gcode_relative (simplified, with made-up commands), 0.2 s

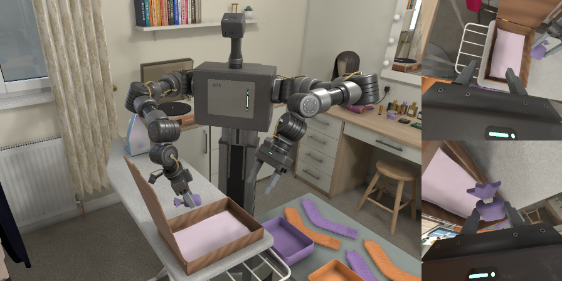R 594 -33 987, -19 36 -91, -89 -46 0, 54. L 620 209 1109, 44 -37 -82, -64 -76 0, 65. Base. Camera 1491 307 1680, -86 -25 -43, -28 96 0

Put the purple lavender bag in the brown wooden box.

T1 G91 G1 X22.2 Y38.5 Z-5.2 A0.0 B0.5 C-1.6 S51.7
